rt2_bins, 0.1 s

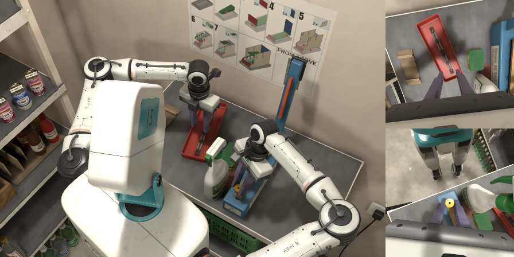R 382 -52 128, -23 9 -97, 34 94 0, 26. L 485 202 130, 0 0 -100, 16 -99 0, 40. Camera -146 -395 1253, 43 43 -79, 67 -74 -4

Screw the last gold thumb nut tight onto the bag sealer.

0 130 127 125 128 128 128 255 128 128 128 128 128 128 175
